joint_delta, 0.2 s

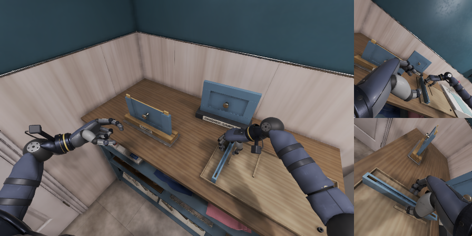R joints 46 22 -43 73 68 -71 -44, 593 -85 79, 0 0 -100, 30 95 0, 37, tips 15 21 124, 24 73 125, 6 73 126, -10 40 66, -21 39 60. L joints -21 34 34 112 116 -62 10, 410 322 260, 14 -97 -20, -99 -11 -12, 46, tips 15 -16 124, 24 -77 125, 7 -77 126, -10 -40 66, -22 -39 59. Torso joints 800. Base. Head 16 43. Camera 130 23 666, 70 20 -68, 28 -96 0

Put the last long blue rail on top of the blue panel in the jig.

R498500500499499503499499t500500500i500500500m500500500l499500500 L499499500500500501500499t500500500m500500500r500500499l500500500 B500500500
